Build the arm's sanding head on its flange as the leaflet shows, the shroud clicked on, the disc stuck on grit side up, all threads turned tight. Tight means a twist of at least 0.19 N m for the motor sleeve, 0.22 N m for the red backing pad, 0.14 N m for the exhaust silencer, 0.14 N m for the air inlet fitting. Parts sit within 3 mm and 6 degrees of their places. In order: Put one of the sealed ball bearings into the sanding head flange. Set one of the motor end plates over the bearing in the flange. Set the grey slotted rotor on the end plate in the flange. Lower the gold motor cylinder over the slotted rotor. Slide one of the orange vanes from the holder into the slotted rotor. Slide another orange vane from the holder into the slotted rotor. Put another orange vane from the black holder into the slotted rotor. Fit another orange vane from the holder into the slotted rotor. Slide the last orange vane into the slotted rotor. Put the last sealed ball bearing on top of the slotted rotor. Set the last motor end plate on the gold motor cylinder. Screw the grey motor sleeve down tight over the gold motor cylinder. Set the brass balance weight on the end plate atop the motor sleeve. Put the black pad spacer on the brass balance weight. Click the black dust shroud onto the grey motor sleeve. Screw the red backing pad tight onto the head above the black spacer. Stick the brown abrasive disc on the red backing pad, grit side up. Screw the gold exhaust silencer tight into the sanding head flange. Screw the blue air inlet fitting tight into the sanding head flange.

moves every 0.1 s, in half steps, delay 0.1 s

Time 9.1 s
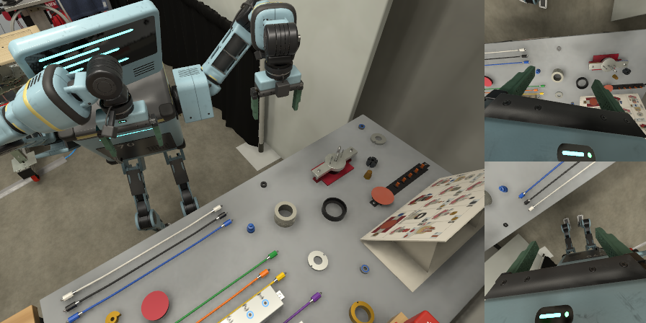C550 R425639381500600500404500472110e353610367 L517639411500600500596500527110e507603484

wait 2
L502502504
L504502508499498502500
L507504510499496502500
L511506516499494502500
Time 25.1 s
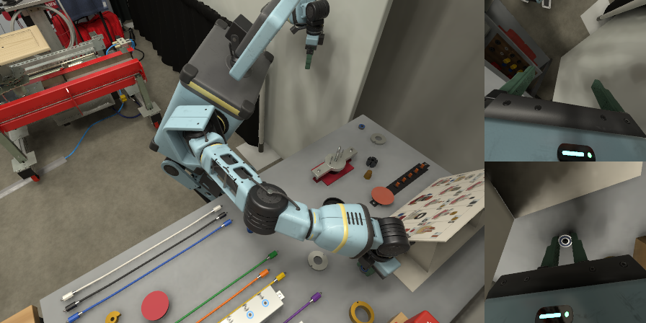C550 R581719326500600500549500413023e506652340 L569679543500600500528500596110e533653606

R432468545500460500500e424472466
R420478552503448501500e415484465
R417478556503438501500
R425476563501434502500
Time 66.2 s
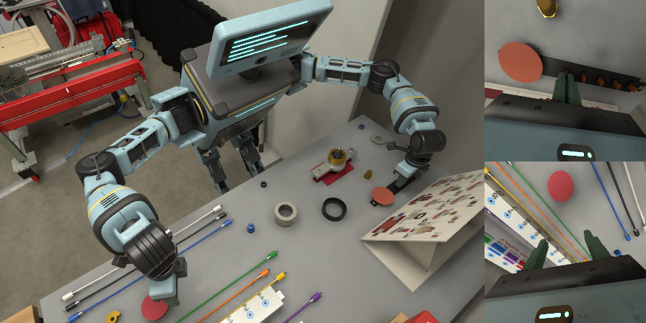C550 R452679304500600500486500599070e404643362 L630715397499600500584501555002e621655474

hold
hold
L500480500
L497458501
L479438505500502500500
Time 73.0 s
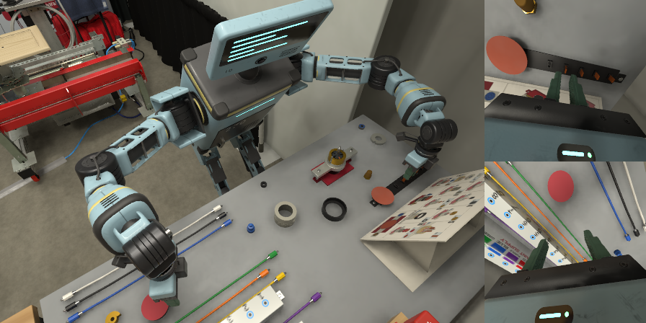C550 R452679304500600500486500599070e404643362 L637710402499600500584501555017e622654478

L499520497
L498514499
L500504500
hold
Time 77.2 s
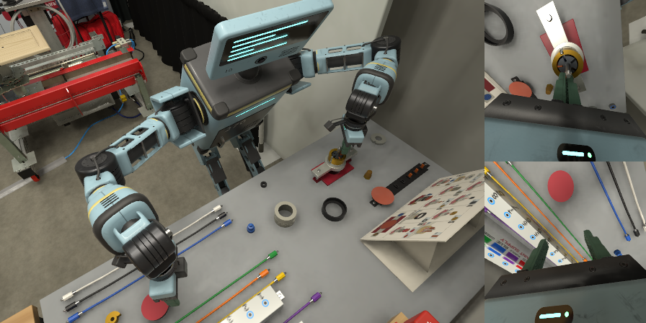C550 R452679304500600500486500599070e404643362 L582695421500600501505499600002e622639487

L500506500
L500514500
L502516501
L502512501
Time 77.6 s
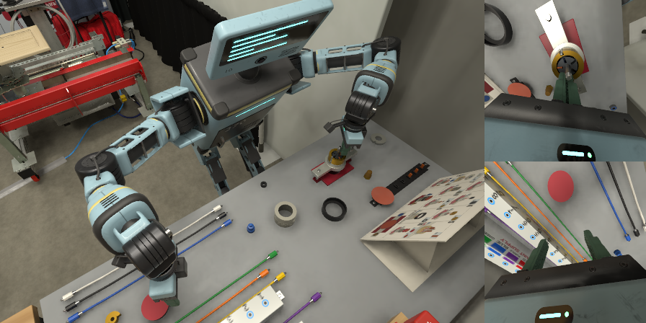C550 R452679304500600500486500599070e404643362 L582697421500600501505499600002e622640486

L500508500
L498502499500500500510
L500500500500500500507
L500494500
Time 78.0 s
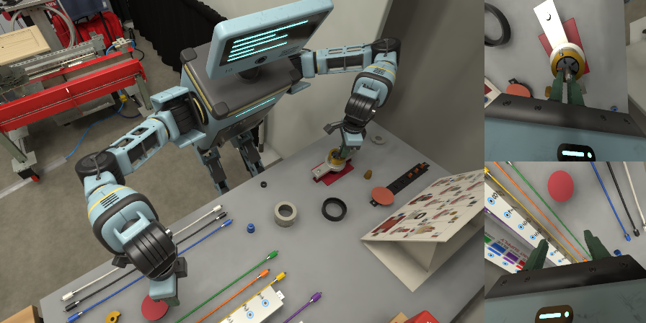C550 R452679304500600500486500599070e404643362 L582698420500600500505500600011e622641486

L499468502
L503440499
L521432495498504499500e493470510
L543442490500510500509
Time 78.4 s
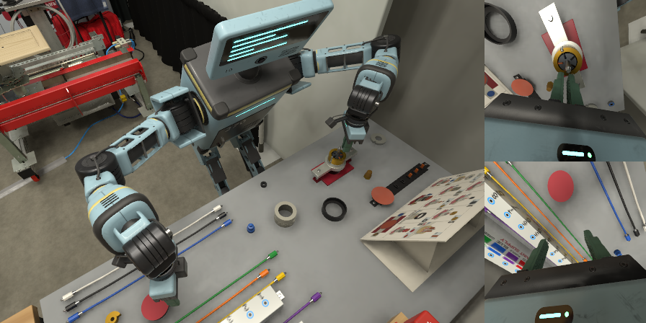C550 R452679304500600500486500599070e404643362 L582691421500600500505500600008e622638487

L566472488500520500500
L580502484500530500500
L585522482500534500500
L582532483500536500500
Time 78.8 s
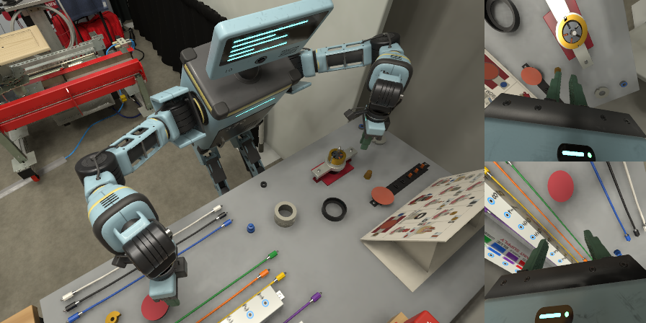C550 R452679304500600500486500599070e404643362 L595685418500600500520500598017e622638490

L580538484501536498500
L578540483499536497500
L578542483498536499500e503516495
L577542485500536500500
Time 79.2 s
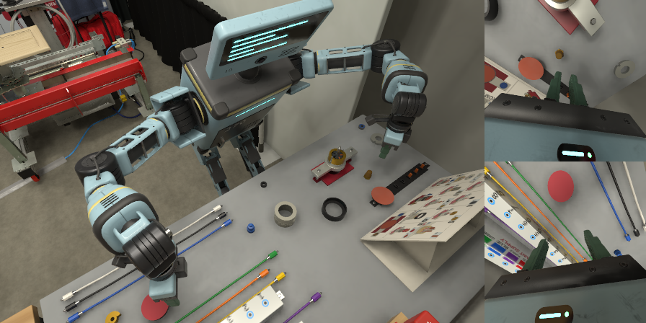C550 R452679304500600500486500599070e404643362 L615694413499600500549500587017e624644490

L577540485499536497500
L578542483498536499500
L576542482500536500500
L575540484501536498500
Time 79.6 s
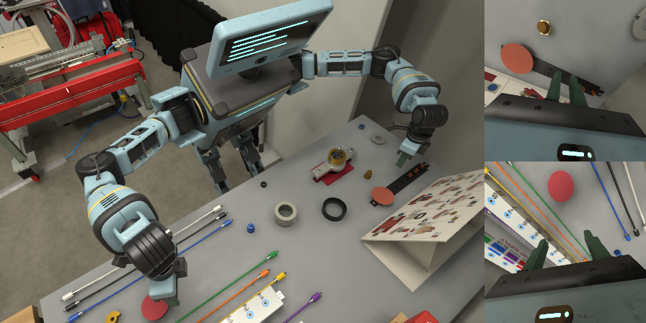C550 R452679304500600500486500599070e404643362 L632703409499600500571501571017e624649487

L560532487499530497500
L543522490498522499500
L525512495498512499500
L508504497
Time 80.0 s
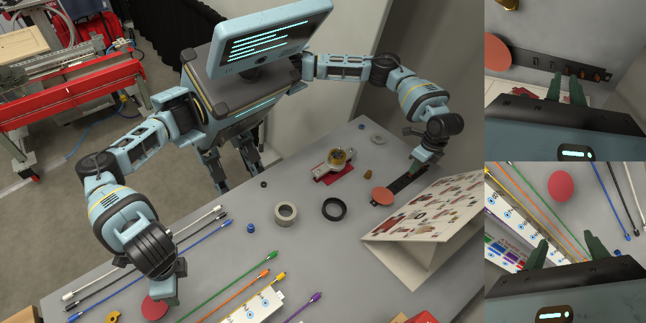C550 R452679304500600500486500599070e404643362 L644709407499600500583501555017e623653481

hold
L500500500
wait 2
L500512500
L500526500
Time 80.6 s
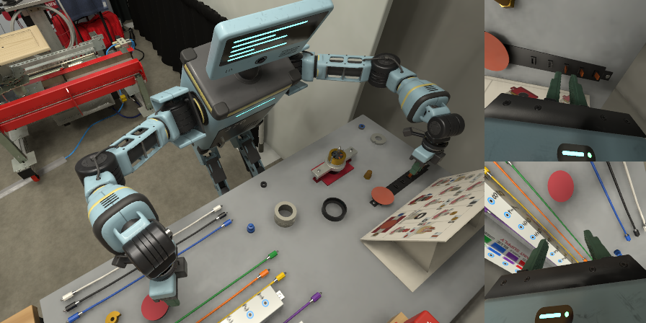C550 R452679304500600500486500599070e404643362 L645709407499600500584501555017e623654481

L500528500
L500522500
L500512500
L500504500
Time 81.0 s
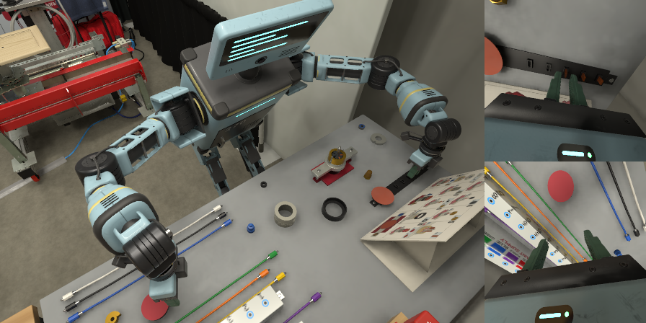C550 R452679304500600500486500599070e404643362 L645715407499600500584501555017e624656481

hold
L500500500500502500483
hold
hold
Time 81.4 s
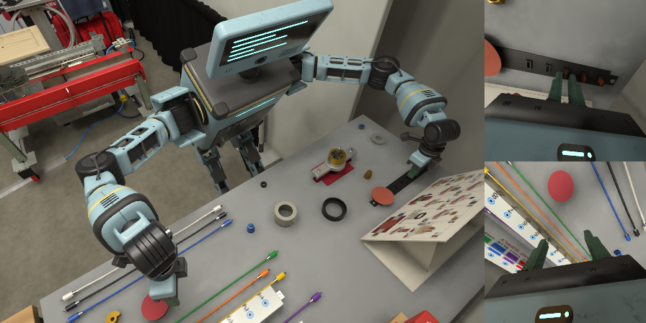C550 R452679304500600500486500599070e404643362 L645715407499600499584501554012e624656481

hold
hold
hold
L500478500e499484497
L496454500e499476497
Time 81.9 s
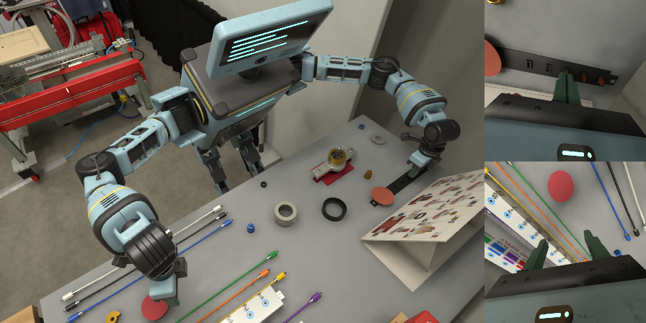C550 R452679304500600500486500599070e404643362 L645715407499600499584501554002e624656481

L472438502500508500500e500470509
Re499496502 L446434509502518501500e501468521
L425436512500536500500e503470526
L411448514500554500500e502474523
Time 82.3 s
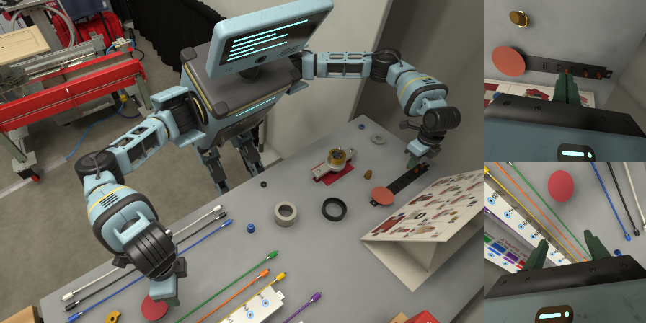C550 R452679304500600500486500599070e404642362 L639703407499600500587501548002e624650484

L406448514502562501500
L406450514502566501500
L406450514502566501500
L403450514501564503500
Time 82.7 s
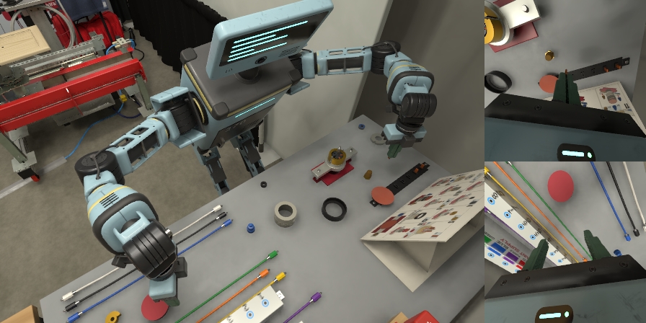C550 R452679304500600500486500599070e404642362 L619691411500600500600500505002e624645488

L402454514501564503500
L402462514502564501500e491476487
L399476514500564500500e490478484
L394490514499564502500e490490475
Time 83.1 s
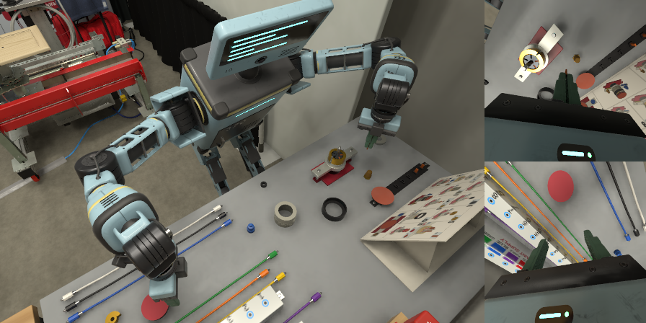C550 R452679304500600500486500599070e404642362 L595681415501600500588499452002e622640486

L396506515502562501500e491498469
L406514514502558501500e491498469
L443528507501540503500e494506477
L479538503501520503500
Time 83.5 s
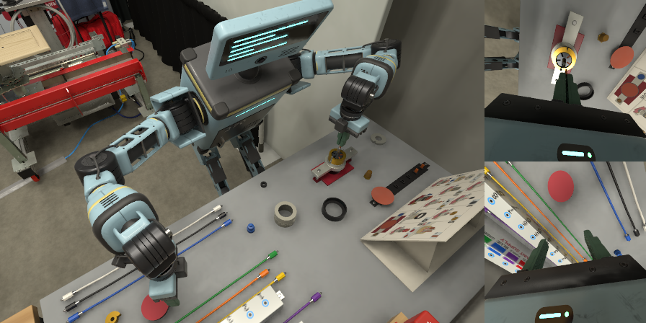C550 R452679304500600500486500599070e404642362 L574682418501600500558500419002e620638480

L497528501
L503510499
hold
L500502500
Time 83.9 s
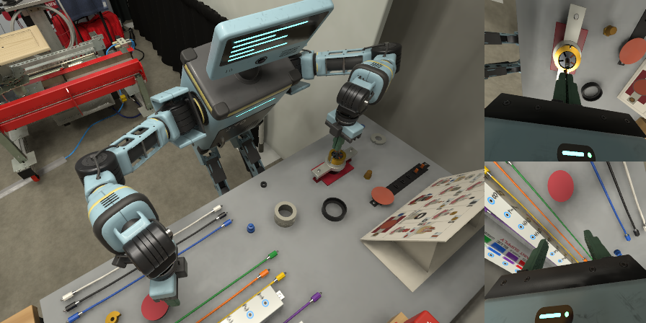C550 R452679304500600500486500599070e404642362 L573687418500600501554501416002e620641479

hold
hold
L500516500
L500530500
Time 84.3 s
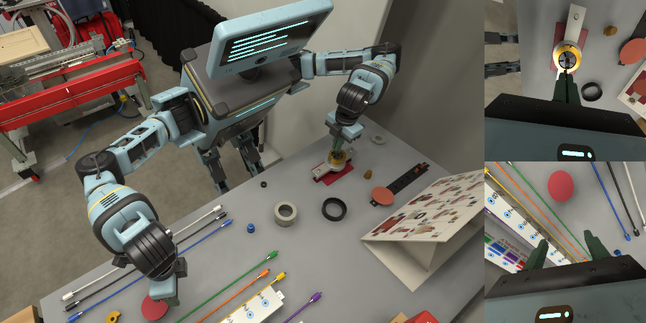C550 R452679304500600500486500599070e404642362 L573688418500600500554501416002e620641479

L503530499
L500524500498500499500
L500518500
L500512500
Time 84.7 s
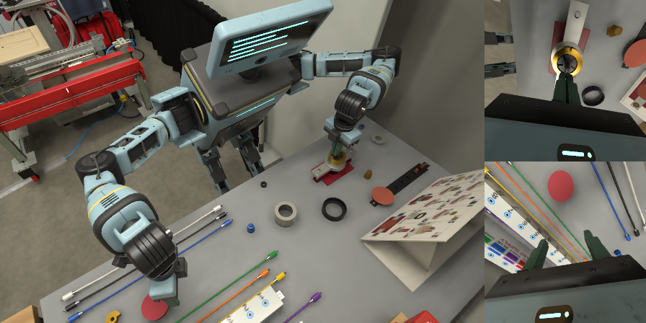C550 R452679304500600500486500599070e404642362 L573694418500600500554500416002e621644479

L500506500
hold
hold
L500504500
L500506500
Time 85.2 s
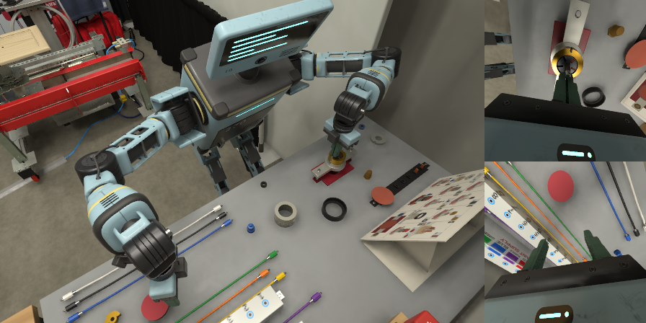C550 R452679304500600500486500599070e404642362 L573695418500600500554500416002e621645479

L500504500
L500502500500500500510
L500500500500500500507
L500500500
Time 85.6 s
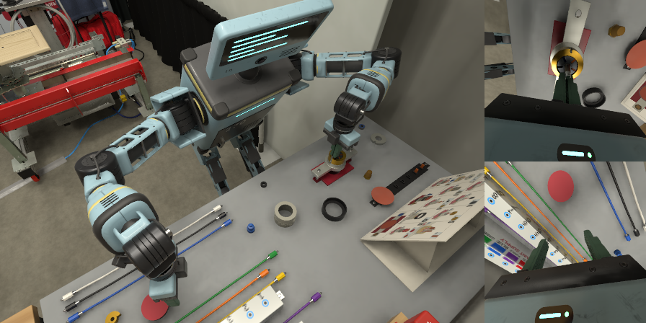C550 R452679304500600500486500599070e404642362 L573696418500600500554500416002e621646479

hold
L500494500
L500466500
L505440498500498500500
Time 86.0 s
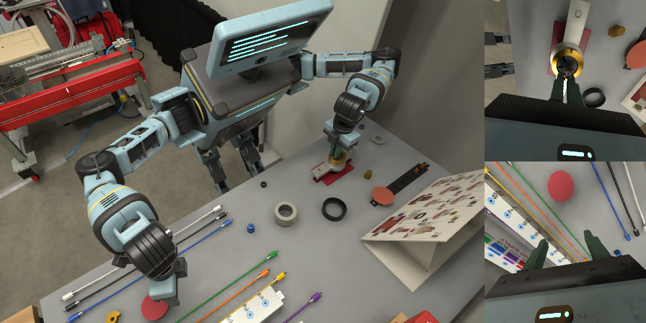C550 R452679304500600500486500599070e404642362 L573696418500600500554500416008e621645479

L532442498500488500500e498472517
L564460496500476500509e504482529
L589480495500460500500e510496538
L602500497500448500500
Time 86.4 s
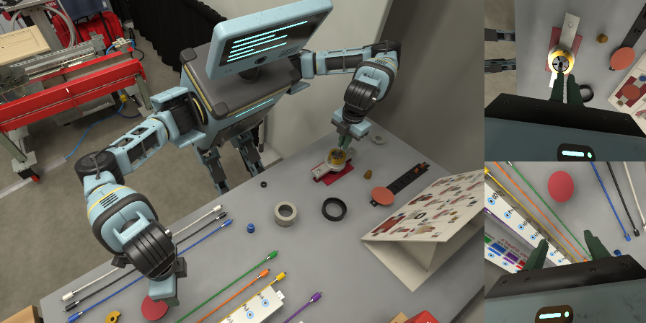C550 R452679304500600500486500599070e404642362 L578685418500600500560500420008e621640483

L605514496500442500500
L601524494500440500500
L597534494500442500500
L596542496500442500500
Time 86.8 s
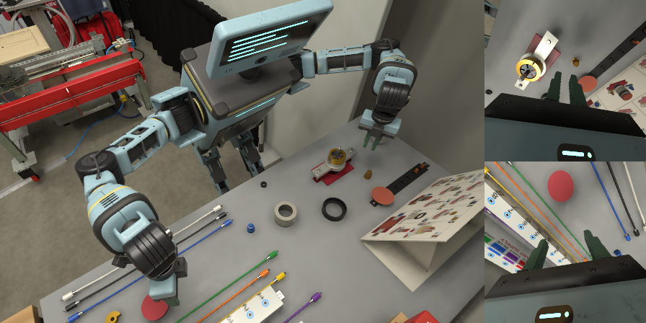C550 R452679304500600500486500599070e404642362 L600686417499600500586500450017e624644490

L596548496501440498500e504514513
L594546495501442498500
L594544495499442497500
L594546495499440497500
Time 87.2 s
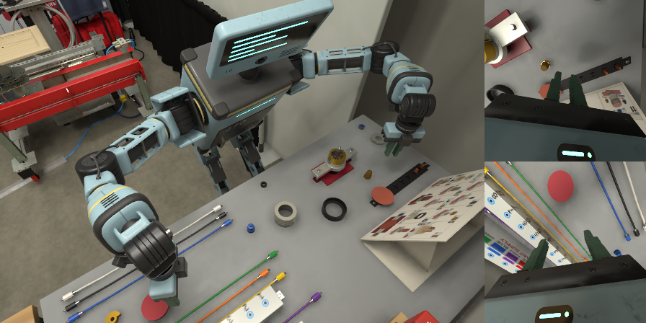C550 R452679304500600500486500599070e404642362 L624696415499600500600501498017e625648492

L592546494500442500500
L588542494500446500500
L567534495498456499500
L547524496499470497500
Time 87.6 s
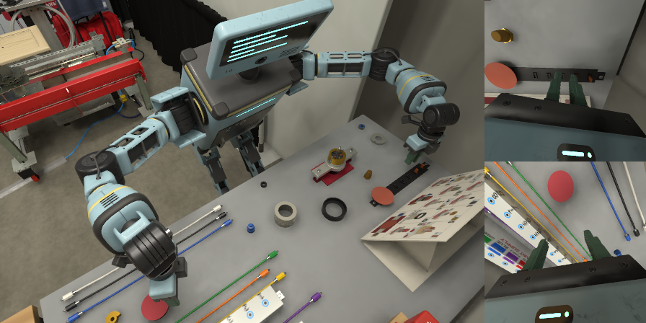C550 R452679304500600500486500599070e404642362 L642705414499600500593501537017e625653489

L526512497499484497500
hold
L501500498
hold
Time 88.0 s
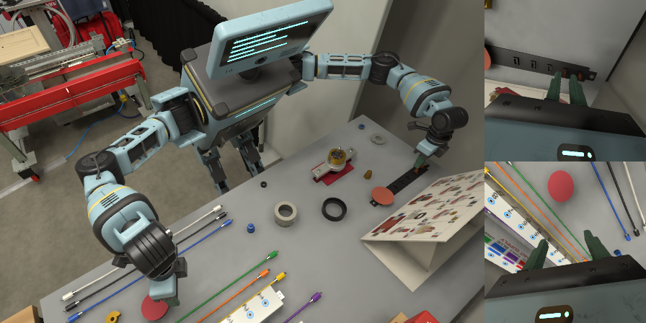C550 R452679304500600500486500599070e404642362 L651709414499600500584501555017e625655487

L500500500
hold
L500502500
L500514500e500500500
L500524500e500502500
L500526500
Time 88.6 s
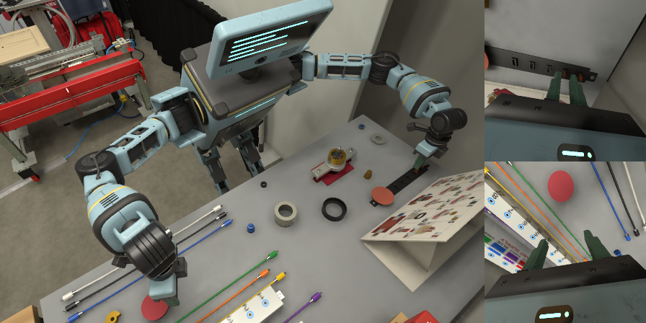C550 R452679304500600500486500599070e404642362 L651711414500600500584501555017e625655487

L499522502
L500512500
hold
L500500500
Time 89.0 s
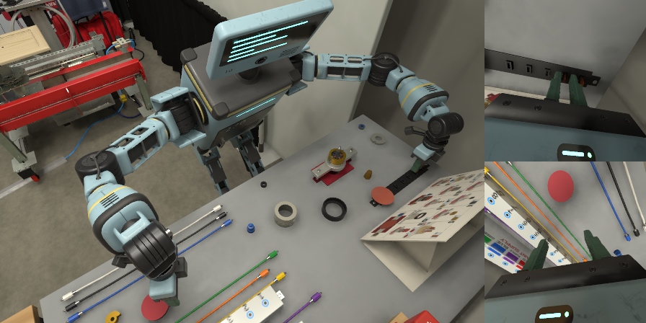C550 R452679304500600500486500599070e404642362 L651715414500600499584501555017e625656487

L500500500500500500483
hold
hold
hold
hold
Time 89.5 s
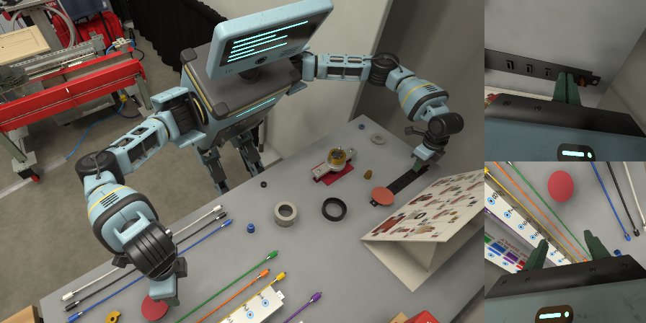C550 R452679304500600500486500599070e404642362 L651715414500600499584501555002e625656487

hold
L500480500
L496458500
L477444502
L453438505502498501500
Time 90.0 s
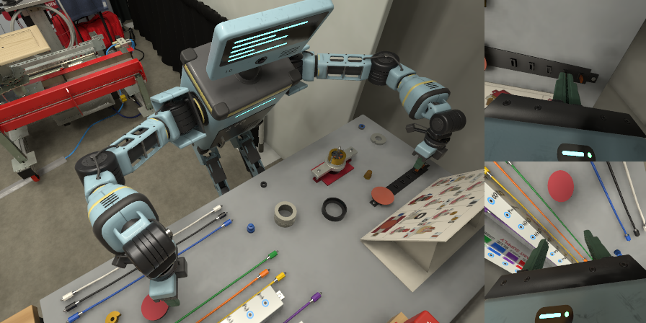C550 R452679304500600500486500599070e404642362 L651711414500600499584501555002e625655487

L431444508502494501500
L416456512500490500500e502476528
L407460512499488502500e501476525
L407460512501488503500e498476517
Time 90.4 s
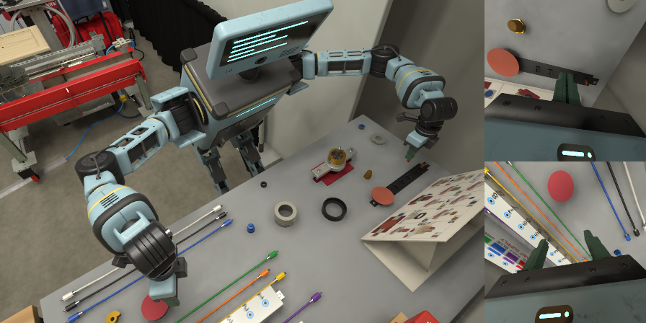C550 R452679304500600500486500599070e404642362 L637699415501600500581500558002e625649492

L410462511501488503500
L408462510501488503500
L408458510502490501500
L408460510500490500500
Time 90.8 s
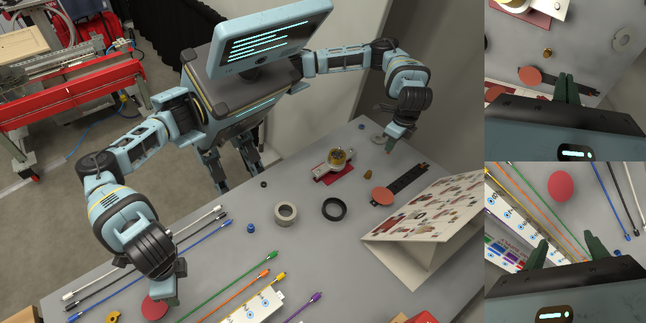C550 R452679304500600500486500599070e404642362 L619691418500600500576500565002e625645495

L405462511499488502500
L405466511501488503500e490472484
L403476510502490501500e488470479
L401490511502490501500e487472473
